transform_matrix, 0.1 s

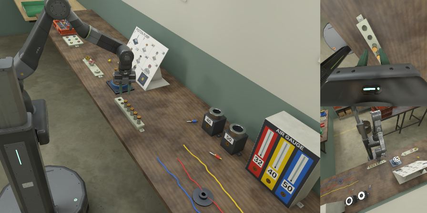R 4 -547 117, 0 0 -100, -22 -98 0, 32. Base. Camera -1176 -236 911, 74 -33 -58, -35 -93 8
matrix: 0.975 -0.220 0.004 0.004 -0.220 -0.975 -0.002 -0.547 0.004 0.001 -1.000 0.117; gripper: 0.032
base: 0.000 0.000 0.000

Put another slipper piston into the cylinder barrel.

matrix: 0.976 -0.219 0.000 -0.008 -0.219 -0.976 -0.003 -0.546 0.000 0.003 -1.000 0.106
